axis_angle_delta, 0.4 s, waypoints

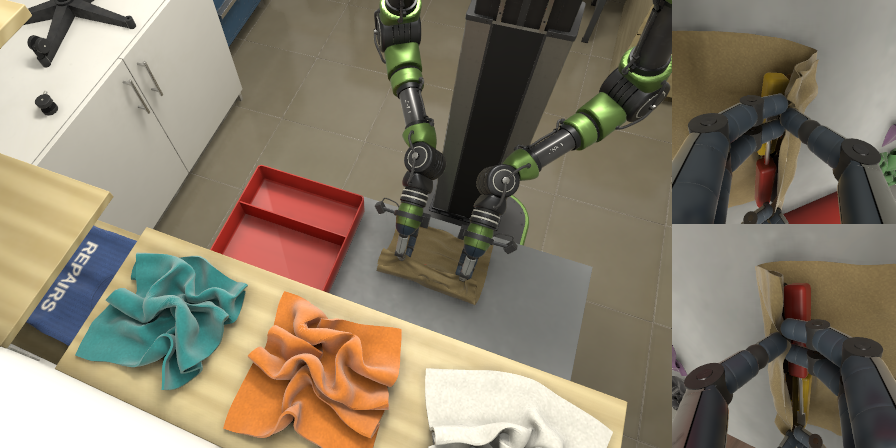R 438 -96 61, 41 4 -91, -91 1 -41, 0, tips 0 -6 143, 12 6 144, -12 7 145. L 438 54 61, 41 -3 -91, 91 2 41, 0, tips 0 6 144, 12 -6 145, -12 -6 145. Base. Camera 951 33 1183, -42 -24 -88, -38 92 -8

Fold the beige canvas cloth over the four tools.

right position: -1.3 -0.1 -0.7; rotation: -0.01 -0.99 -0.11 3.5; thumb: 0.0 0.3 -0.1; index: 0.0 -0.2 -0.1; middle: 0.0 -0.2 -0.1
left position: -1.4 0.0 -0.6; rotation: -0.02 -1.00 0.00 3.3; thumb: 0.0 -0.5 -0.2; index: 0.0 0.3 -0.2; middle: 0.0 0.4 -0.2
base: 0.0 0.0 0.0
